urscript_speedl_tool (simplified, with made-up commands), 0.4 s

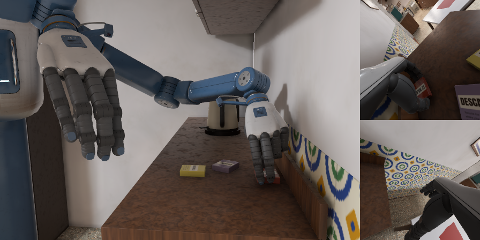R -155 110 515, 0 100 0, 60 0 -80, 136, tips 21 -15 175, 30 148 177, 6 149 178, -18 150 173, -40 147 146. L 230 280 808, 17 99 -3, 14 0 99, 70, tips 22 -21 176, 34 -112 178, 9 -113 178, -15 -60 80, -31 -60 72. Camera 310, 0 16 99, 100 2 0

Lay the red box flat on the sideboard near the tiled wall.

right: speedl(in_tool([-0.001, 0.000, 0.000, 0.00, 0.00, 0.00]), a=5)
right: rq_move(0)
right: set_thumb([0.000, 0.000, 0.000])
right: set_index([0.000, 0.000, 0.000])
right: set_middle([0.000, 0.000, 0.000])
right: set_ring([0.000, 0.000, 0.000])
right: set_little([0.000, 0.000, 0.000])
left: speedl(in_tool([0.000, 0.001, 0.011, 0.00, 0.00, 0.00]), a=5)
left: rq_move(152)
left: set_thumb([0.000, 0.000, 0.000])
left: set_index([0.000, 0.000, 0.000])
left: set_middle([0.000, 0.000, 0.000])
left: set_ring([0.000, 0.000, 0.000])
left: set_little([0.000, 0.000, 0.000])
